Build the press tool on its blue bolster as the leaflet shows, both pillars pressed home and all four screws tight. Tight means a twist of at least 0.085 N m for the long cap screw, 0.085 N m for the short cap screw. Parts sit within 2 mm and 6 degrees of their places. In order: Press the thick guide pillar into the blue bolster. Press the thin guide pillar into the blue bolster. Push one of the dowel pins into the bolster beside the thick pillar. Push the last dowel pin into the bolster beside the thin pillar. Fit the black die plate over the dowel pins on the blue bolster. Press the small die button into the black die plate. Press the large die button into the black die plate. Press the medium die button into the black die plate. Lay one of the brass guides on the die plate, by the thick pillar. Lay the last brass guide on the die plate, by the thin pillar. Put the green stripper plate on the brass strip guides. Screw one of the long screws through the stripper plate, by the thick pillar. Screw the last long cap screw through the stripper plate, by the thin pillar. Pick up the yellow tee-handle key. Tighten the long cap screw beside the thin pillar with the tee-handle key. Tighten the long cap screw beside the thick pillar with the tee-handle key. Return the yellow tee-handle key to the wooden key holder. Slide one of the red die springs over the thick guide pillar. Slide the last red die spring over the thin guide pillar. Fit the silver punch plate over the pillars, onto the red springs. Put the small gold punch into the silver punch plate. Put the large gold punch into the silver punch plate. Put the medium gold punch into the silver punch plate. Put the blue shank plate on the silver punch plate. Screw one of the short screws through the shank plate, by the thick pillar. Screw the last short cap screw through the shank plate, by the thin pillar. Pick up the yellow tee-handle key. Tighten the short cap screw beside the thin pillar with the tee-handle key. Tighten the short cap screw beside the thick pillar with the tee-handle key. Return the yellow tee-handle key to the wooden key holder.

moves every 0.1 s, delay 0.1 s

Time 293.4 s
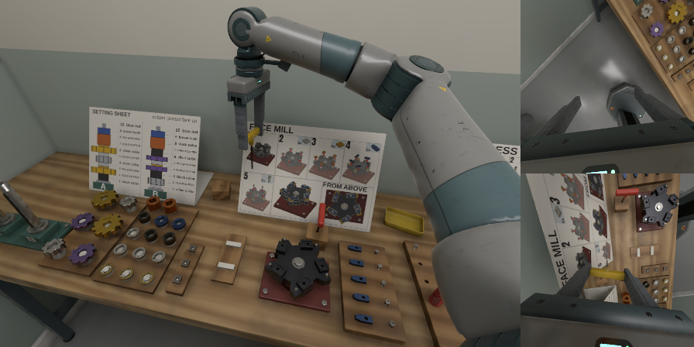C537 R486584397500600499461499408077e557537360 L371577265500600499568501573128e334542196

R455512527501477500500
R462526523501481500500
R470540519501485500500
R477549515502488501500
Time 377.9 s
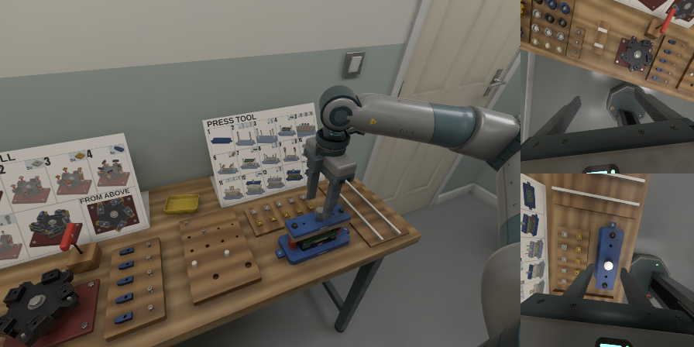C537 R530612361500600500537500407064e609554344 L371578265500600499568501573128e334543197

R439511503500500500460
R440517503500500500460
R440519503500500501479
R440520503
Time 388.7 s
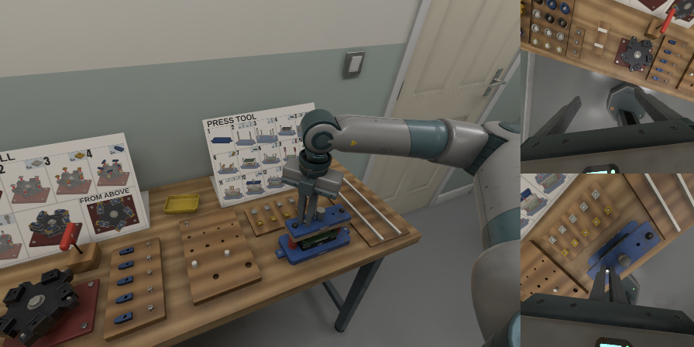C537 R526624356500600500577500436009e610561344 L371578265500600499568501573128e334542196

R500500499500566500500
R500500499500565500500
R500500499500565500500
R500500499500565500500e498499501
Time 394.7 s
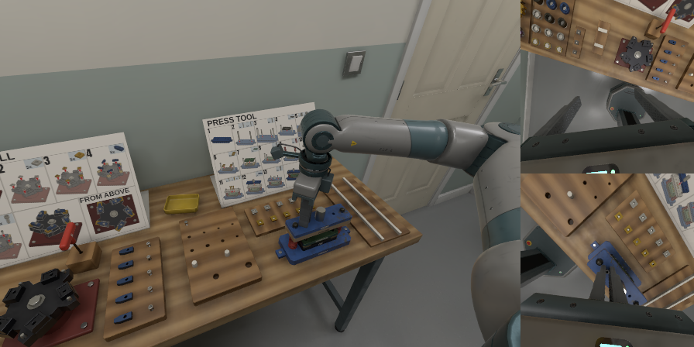C537 R526624356500600500558500581009e610562343 L371578265500600499568501573128e334542196

R501496499500564500500e498497501
R501496499500565500500e498495501
R501496499500565500500
R500496499500566500500
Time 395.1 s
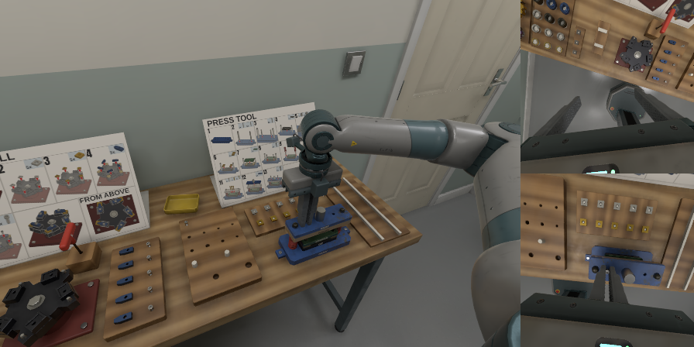C537 R526624356500600500599500514009e610562343 L371578265500600499568501573128e334542196

R500496499500566500500
R500496499500566500500
R500496499500565500500
R500496499500565500500e499497501
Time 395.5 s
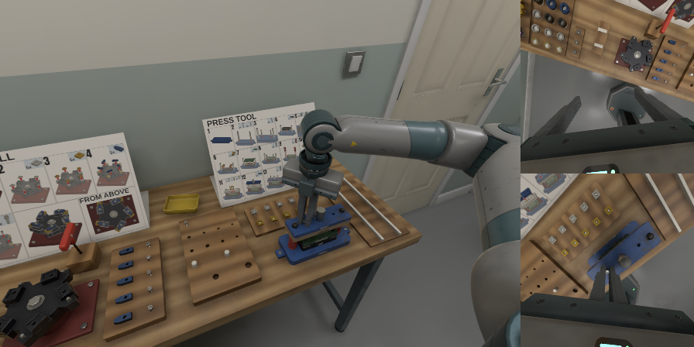C537 R526624356500600500577500437009e610563343 L371578265500600499568501573128e334542196

R500496499500565500500
R500496499500566500500
R500496499500566500500
R500496499500566500500
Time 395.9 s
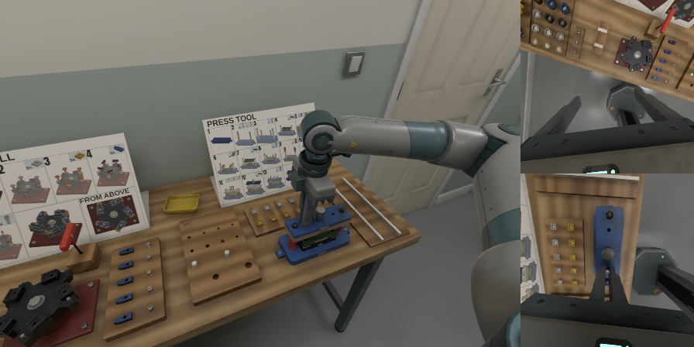C537 R526625356500600500506500400009e610563343 L371578265500600499568501573128e334542196

R500496499500565500500e499497501
R500496500500565500500
R500496500500566500500
R500496500500566500500
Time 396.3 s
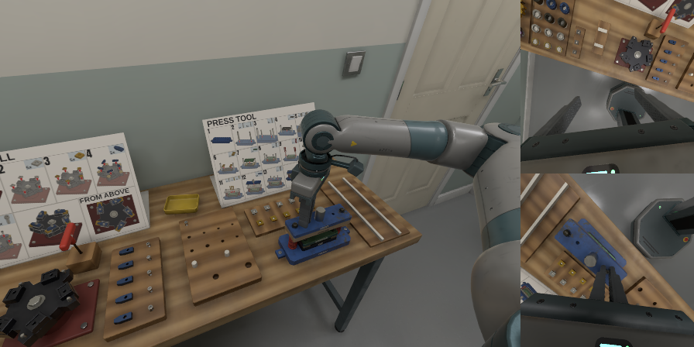C537 R526624356500600500431500428009e610562343 L371578265500600499568501573128e334542196

R500497500501566500500
R500497500501565500500e498499501
R500497500501565500500
R500497500500566500500
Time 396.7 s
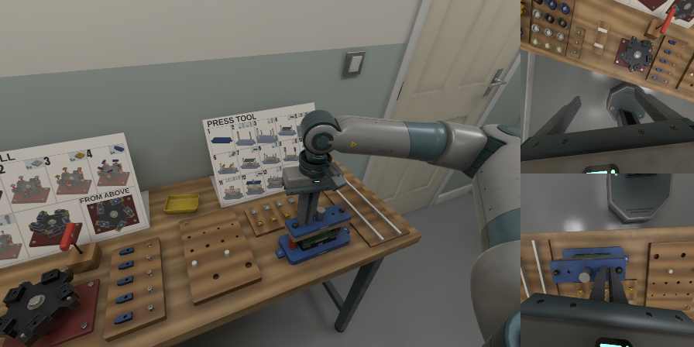C537 R526625356500600500400500501009e610563344 L371578265500600499568500573128e334543196

R500497500500566500500e499499501
R500497500500566500500
R501497500500565500500
R501497500500565500500
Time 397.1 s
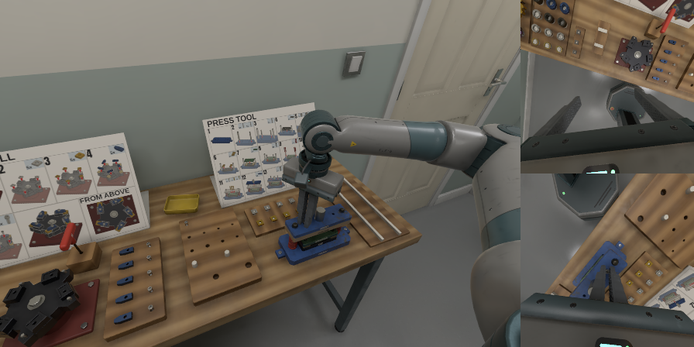C537 R526624356500600500433500575009e610563344 L371578265500600499568501573128e334542196

R501497500500549499500
R501497500500527499510
R501497500500509500506
R501497499500501500500
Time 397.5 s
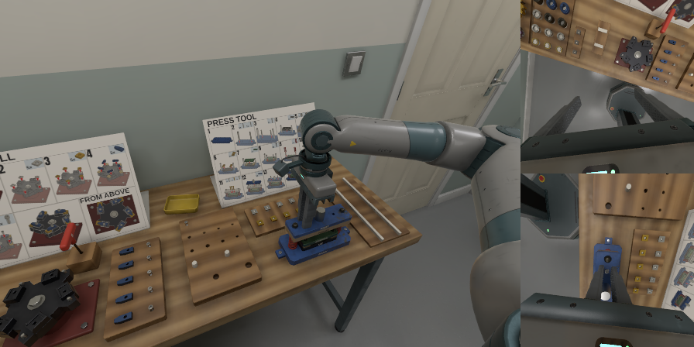C537 R526624357500600500471500596015e610563344 L371578265500600499568500573128e334542196

R501495498500483500500e499494501
R501490499500459500500
R501489499500442500500
R501493499500435500500
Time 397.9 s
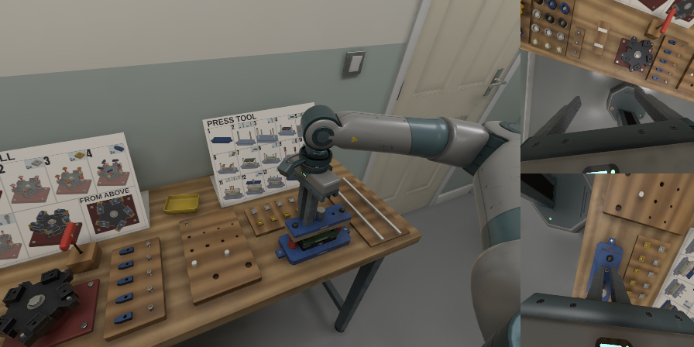C537 R526621356500600500436500577015e610561344 L371578265500600499568500573128e334542196

R501497499500435500500
R500499499500435500500e499500501
R500499499500435500500
R500499499500434500500
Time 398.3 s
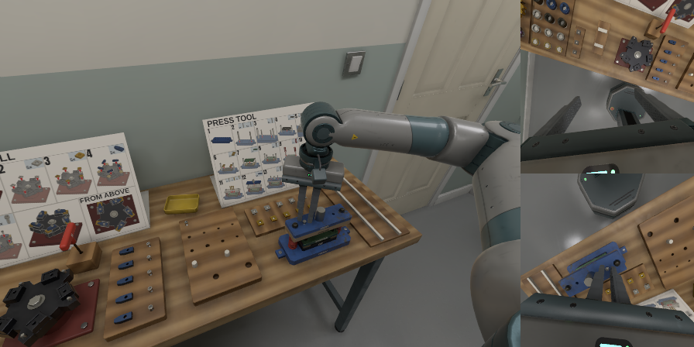C537 R526621356500600500400500506015e609562344 L371578265500600499568500573128e334543196

R501499499500434500500
R501499499500435501500e499498500
R501500499500435501500
R501499499500435500500
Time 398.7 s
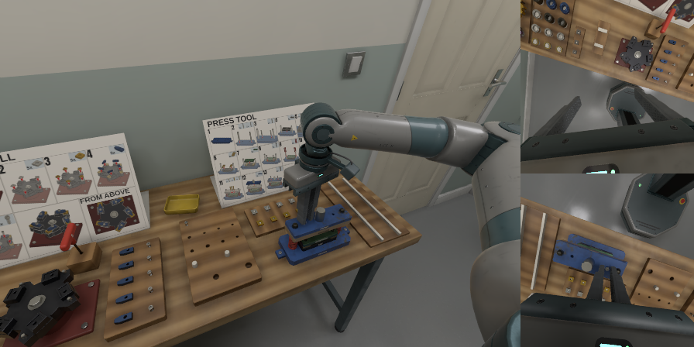C537 R526621356500600500428500431015e610561344 L371578265500600499568500573128e334542196

R501499499500434500500
R500499499500434500500
R500500499500435500500e498500501
R500499500500435500500
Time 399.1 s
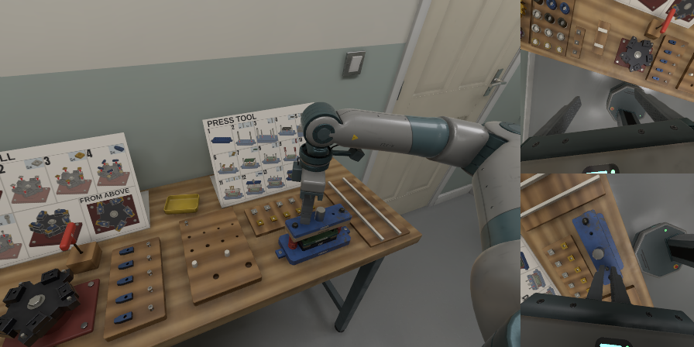C537 R526621356500600500502500400015e609562344 L371578265500600499568500573128e334542196

R501499500500435500500
R501499499499435500500
R501499499499435500500e499498501
R501499499500434500500
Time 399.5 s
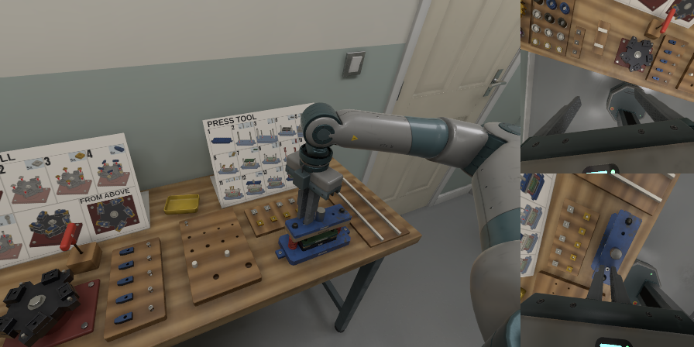C537 R526621356500600500575500433015e609562344 L371578265500600499568500573128e334542196

R501499499500434500500
R500499499500435500500
R500500499500435500500
R501504499500435500500e500501500
